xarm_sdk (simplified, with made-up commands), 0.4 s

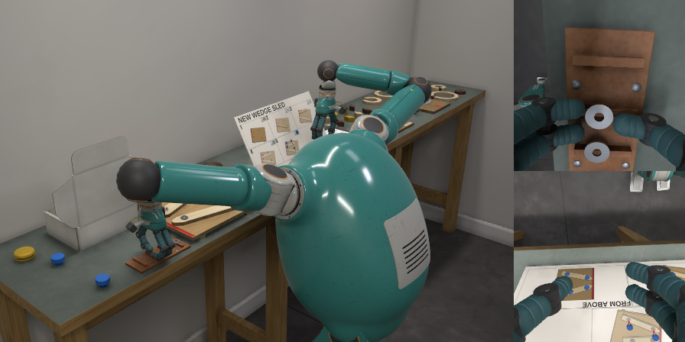R 318 -398 168, 0 0 -100, 0 100 0, 49, tips 0 -34 146, 12 32 147, -12 32 147. L 378 338 15, 0 0 -100, 100 -2 0, 23, tips 0 20 129, 12 -20 130, -12 -20 131. Base. Camera -727 1209 865, 59 -70 -40, -76 -64 0
right.set_servo_cartesian([317.9, -398.0, 167.7, 180.0, 0.0, 179.9])
right.set_gripper_position(329)
right.move_thumb(0.0, -33.7, 145.6)
right.move_index(11.5, 32.2, 146.7)
right.move_middle(-11.5, 32.2, 146.7)
left.set_servo_cartesian([378.2, 338.5, 15.2, -179.7, -0.2, 89.0])
left.set_gripper_position(153)
left.move_thumb(0.0, 20.0, 129.3)
left.move_index(11.5, -19.9, 130.5)
left.move_middle(-11.5, -19.7, 131.0)
base.move(0.0, 0.0, 0.0)

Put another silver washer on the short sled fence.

right.set_servo_cartesian([317.9, -398.0, 167.8, 180.0, 0.0, 179.9])
right.set_gripper_position(331)
right.move_thumb(0.0, -33.3, 145.7)
right.move_index(11.5, 32.5, 146.7)
right.move_middle(-11.5, 32.5, 146.7)
left.set_servo_cartesian([378.1, 338.6, 14.8, -179.7, -0.2, 89.0])
left.set_gripper_position(83)
left.move_thumb(0.0, 16.1, 129.2)
left.move_index(11.5, -12.3, 130.5)
left.move_middle(-11.5, -11.9, 130.7)
base.move(0.0, -0.2, 0.0)
